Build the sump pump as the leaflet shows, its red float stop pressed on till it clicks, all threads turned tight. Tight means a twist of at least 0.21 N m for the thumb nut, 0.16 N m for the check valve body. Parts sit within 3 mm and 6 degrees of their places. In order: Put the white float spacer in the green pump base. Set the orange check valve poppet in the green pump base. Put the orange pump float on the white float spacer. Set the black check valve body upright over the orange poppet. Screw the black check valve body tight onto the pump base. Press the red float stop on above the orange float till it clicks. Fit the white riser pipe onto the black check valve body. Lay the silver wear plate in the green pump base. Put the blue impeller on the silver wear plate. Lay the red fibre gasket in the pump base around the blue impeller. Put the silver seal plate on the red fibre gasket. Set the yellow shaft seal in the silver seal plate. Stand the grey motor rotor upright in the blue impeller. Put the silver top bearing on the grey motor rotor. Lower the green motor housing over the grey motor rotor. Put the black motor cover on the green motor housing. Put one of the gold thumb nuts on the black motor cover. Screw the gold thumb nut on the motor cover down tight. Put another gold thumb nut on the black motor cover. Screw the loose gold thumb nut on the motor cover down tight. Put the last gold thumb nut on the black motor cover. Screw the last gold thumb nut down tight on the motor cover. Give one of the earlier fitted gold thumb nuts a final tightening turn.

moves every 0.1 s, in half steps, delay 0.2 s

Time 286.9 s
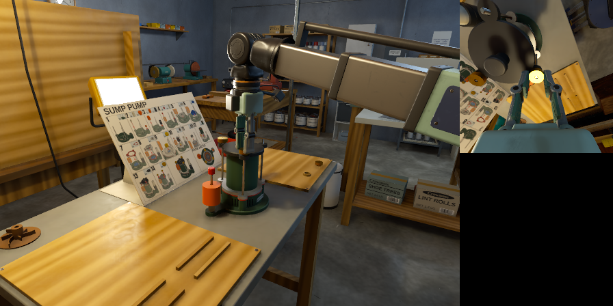C518 R510557429500600500538500407026e527505412

R500500500500616500500
R500500500500572500500
hold
hold
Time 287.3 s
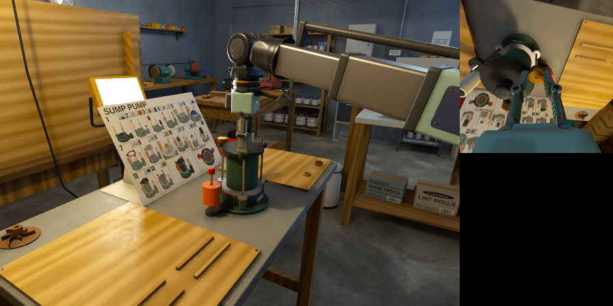C518 R510557429500600500460500409026e527505412

hold
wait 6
R500500500500500500511
hold
hold
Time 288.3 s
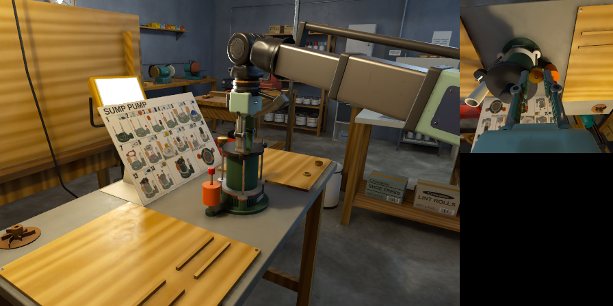C518 R510557429500600500447500415026e527505412

hold
hold
hold
R500502500500478500500
R500502500500436500500
